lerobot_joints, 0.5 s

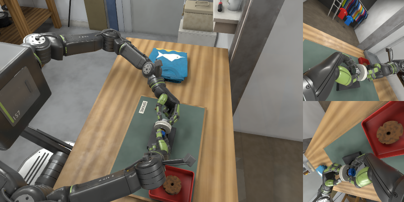R joints 79 17 -67 52 -65 75 -87, 593 31 93, -29 95 -8, 29 1 -96, 21, tips 15 30 123, 24 66 125, 6 66 125, -10 40 59, -21 40 54. L joints 71 50 -75 89 119 -25 47, 591 96 94, -5 -97 -24, -98 0 20, 15, tips 17 -33 123, 24 -63 125, 6 -62 124, -10 -43 56, -22 -42 51. Torso joints 240. Base. Camera 664 -398 742, -16 65 -74, 97 25 1
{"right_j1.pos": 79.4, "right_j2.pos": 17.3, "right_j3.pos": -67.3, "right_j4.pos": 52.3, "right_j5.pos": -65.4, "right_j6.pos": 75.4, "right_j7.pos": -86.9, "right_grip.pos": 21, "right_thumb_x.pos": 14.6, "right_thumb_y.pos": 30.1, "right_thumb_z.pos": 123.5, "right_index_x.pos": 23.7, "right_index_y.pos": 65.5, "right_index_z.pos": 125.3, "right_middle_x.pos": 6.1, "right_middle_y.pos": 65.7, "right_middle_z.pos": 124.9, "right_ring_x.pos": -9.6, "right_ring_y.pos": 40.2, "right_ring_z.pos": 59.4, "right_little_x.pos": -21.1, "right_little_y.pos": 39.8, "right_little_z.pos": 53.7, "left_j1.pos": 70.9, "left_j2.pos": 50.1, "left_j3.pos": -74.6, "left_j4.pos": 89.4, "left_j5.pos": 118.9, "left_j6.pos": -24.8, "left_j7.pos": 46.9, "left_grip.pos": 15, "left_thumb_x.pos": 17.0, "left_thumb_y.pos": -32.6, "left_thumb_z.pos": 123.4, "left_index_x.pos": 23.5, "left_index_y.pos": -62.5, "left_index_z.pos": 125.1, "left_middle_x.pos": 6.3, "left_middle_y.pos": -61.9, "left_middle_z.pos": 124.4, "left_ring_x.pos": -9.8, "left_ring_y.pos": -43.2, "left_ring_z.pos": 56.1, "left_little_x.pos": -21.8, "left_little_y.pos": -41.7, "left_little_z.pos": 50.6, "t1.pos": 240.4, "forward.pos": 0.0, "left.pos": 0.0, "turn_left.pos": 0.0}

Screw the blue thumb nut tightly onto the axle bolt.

{"right_j1.pos": 81.1, "right_j2.pos": 12.3, "right_j3.pos": -67.3, "right_j4.pos": 40.6, "right_j5.pos": -61.5, "right_j6.pos": 84.3, "right_j7.pos": -85.0, "right_grip.pos": 26, "right_thumb_x.pos": 14.4, "right_thumb_y.pos": 27.6, "right_thumb_z.pos": 123.8, "right_index_x.pos": 24.1, "right_index_y.pos": 68.5, "right_index_z.pos": 125.3, "right_middle_x.pos": 6.2, "right_middle_y.pos": 68.7, "right_middle_z.pos": 125.2, "right_ring_x.pos": -9.6, "right_ring_y.pos": 40.3, "right_ring_z.pos": 58.7, "right_little_x.pos": -20.7, "right_little_y.pos": 39.8, "right_little_z.pos": 53.1, "left_j1.pos": 63.6, "left_j2.pos": 49.8, "left_j3.pos": -67.4, "left_j4.pos": 90.9, "left_j5.pos": 120.0, "left_j6.pos": -20.2, "left_j7.pos": 34.3, "left_grip.pos": 0, "left_thumb_x.pos": 16.8, "left_thumb_y.pos": -47.5, "left_thumb_z.pos": 118.4, "left_index_x.pos": 22.1, "left_index_y.pos": -53.1, "left_index_z.pos": 122.1, "left_middle_x.pos": 5.9, "left_middle_y.pos": -53.7, "left_middle_z.pos": 121.1, "left_ring_x.pos": -10.0, "left_ring_y.pos": -43.0, "left_ring_z.pos": 56.0, "left_little_x.pos": -21.3, "left_little_y.pos": -41.3, "left_little_z.pos": 50.8, "t1.pos": 240.2, "forward.pos": -0.1, "left.pos": 0.0, "turn_left.pos": 0.0}
